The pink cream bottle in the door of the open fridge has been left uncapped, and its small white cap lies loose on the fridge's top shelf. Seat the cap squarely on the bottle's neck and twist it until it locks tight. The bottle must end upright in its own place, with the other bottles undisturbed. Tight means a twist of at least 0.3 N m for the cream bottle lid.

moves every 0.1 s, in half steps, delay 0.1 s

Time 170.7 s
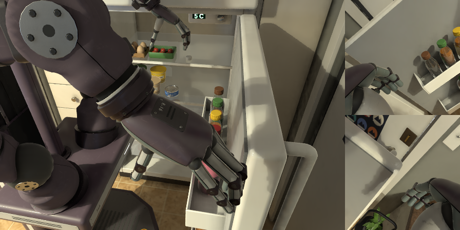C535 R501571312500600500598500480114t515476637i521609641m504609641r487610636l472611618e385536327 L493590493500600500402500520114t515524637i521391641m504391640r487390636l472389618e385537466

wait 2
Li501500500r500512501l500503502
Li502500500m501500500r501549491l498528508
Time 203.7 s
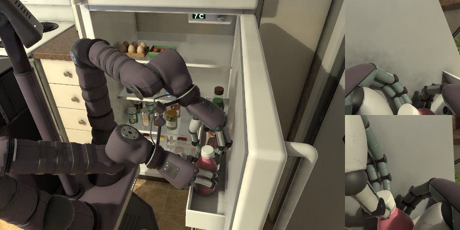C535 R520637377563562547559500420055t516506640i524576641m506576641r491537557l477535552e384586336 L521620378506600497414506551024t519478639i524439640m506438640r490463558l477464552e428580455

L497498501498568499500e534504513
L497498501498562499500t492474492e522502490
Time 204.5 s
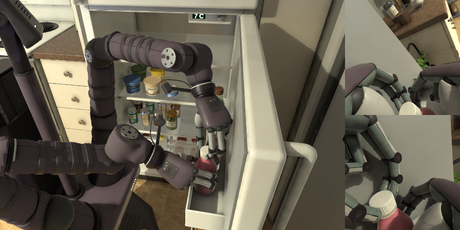C535 R520637377564562546559499419055t517505640i523575640m506575640r491537557l477535552e384587336 L521620378503600494465507593023t524477639i523437640m505440640r490463558l477464552e438581455

hold
Lt483475492
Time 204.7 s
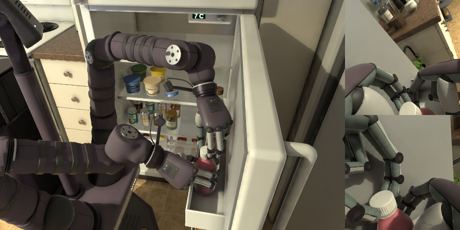C535 R520637377564562546558499419055t517505640i524575640m506575640r491537557l477535552e384586336 L521620378503600494470507595023t523477639i523437641m505440640r490463558l477464552e438580454

Rt497530495
hold
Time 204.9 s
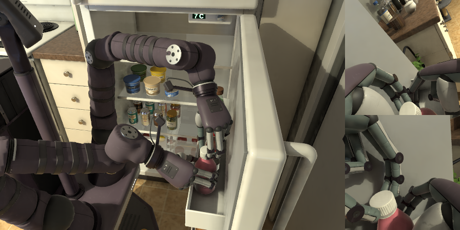C535 R520637377564562546558499419055t517505640i524575640m506575640r491537557l477535552e384586336 L521620378503600494470507595024t523477639i523437641m505439640r490463558l477464552e438581453

L497498501500508500500
L497498501500516500500e508502488
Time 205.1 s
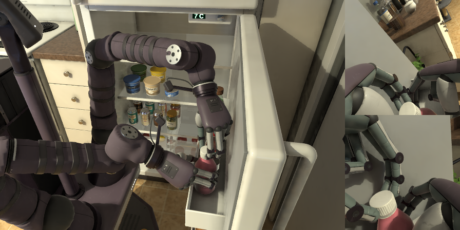C535 R520637377564562546558499419055t517505640i524575640m506575640r491537557l477535552e384586336 L521620378502600494470507595024t521477639i523437641m505439640r490463558l477464552e438581453

L497500501500522500500
L497498501500522500500
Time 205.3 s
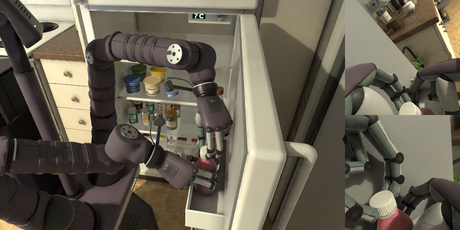C535 R520637377564562546558499419055t517505640i524575640m506575640r491537557l477535552e384586336 L521620378502600494473507596024t521477639i523437641m505439640r490463558l477464552e439581453

L497498503499518502500e511504485
hold
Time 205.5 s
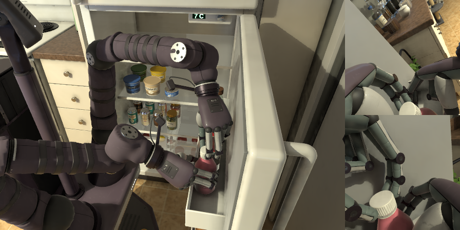C535 R520637377564562546558499419055t517505640i524575640m506575640r491537557l477535552e384586336 L521620378502600493478507597024t521477639i523436641m505439640r490463558l477464552e440581452

hold
Rt496530495i498485497
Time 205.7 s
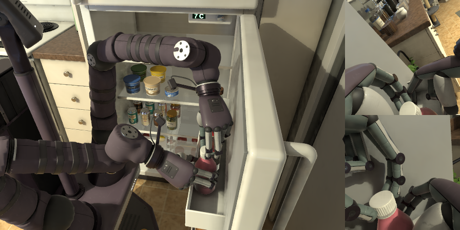C535 R520637377564562545558499419055t517505640i524575640m506575640r491537557l477535552e384587336 L521620378502600493482507598024t521477639i523436641m505439640r490463558l477464552e440581450

hold
Rt496526496i499487498m500489497 Lt488478493i499514495m501509496
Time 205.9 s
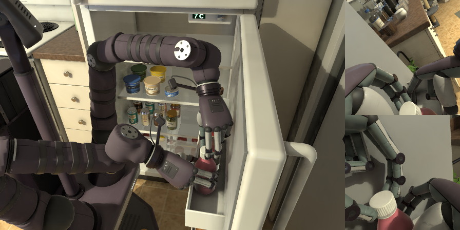C535 R520637377564562545558499419055t517505640i524575640m506575640r491537557l477535552e384587336 L521620378501600493482507598024t521477639i523436641m505439640r490463558l477464552e440581450

Rt498511499i500495499m500495499 Lt494491498i500506498m501504498
Rt500499500i500501500m500501500 Lt500501500i500499500m500499500
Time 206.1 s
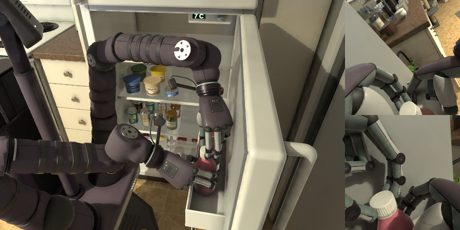C535 R520637377564562545558499419055t517505640i523575640m506575640r491537557l477535552e384587336 L521620378501600493482507598024t521477639i523436641m505439640r490463558l477464552e440581450

Rt500497500i500503500m500503500 Lt500503500i500497500m500497500
Rt500495500i500504500m500504500 L499500502t499504500i499496500m500495500
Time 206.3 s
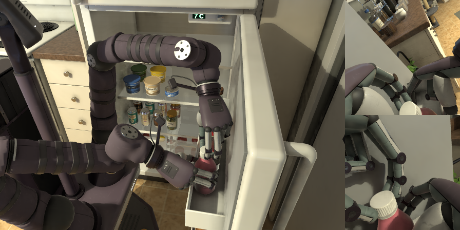C535 R520637377564562546558499419057t517504640i524576640m506576640r491537557l477535552e384587336 L520620378501600493482507598026t522478639i524435641m505439640r490463558l477464552e440581450

Rt499488499i500514500m500514500r500498504l500498504 Lt496509500i500492500m500490500r500502504l500502504
Rt499491499i500511500r500498506l501497506 Lt495508500i500496500m501491500r501504508l501503506
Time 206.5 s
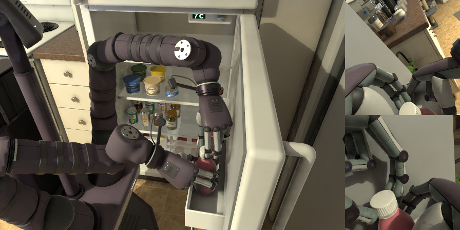C535 R520637377563562547559500419062t517501640i524578640m506578640r491537557l477535552e384587336 L520620378501600493483507598031t522480639i523433641m505436640r490463558l477464552e440581450

Rt499496499m500508500r500498506l501497507 Lt495505500m501495500r501504508l501503507
Rt499501500r500499507l500499506 Lr501501507l500502505
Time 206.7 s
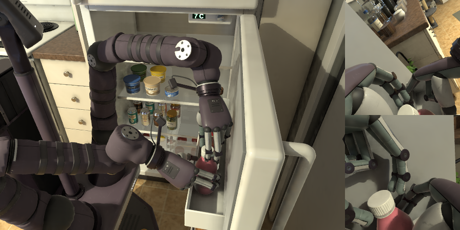C535 R520637377563562547560500420080t516493640i524588640m506589641r491535561l477533556e384587336 L520620378501600493483507598043t519486639i523428641m505429640r491466562l478466556e440581450

Rr500498506 Lr500500505l500501504
Rm500499500r500498505l500500502 Lt499500500r500500503
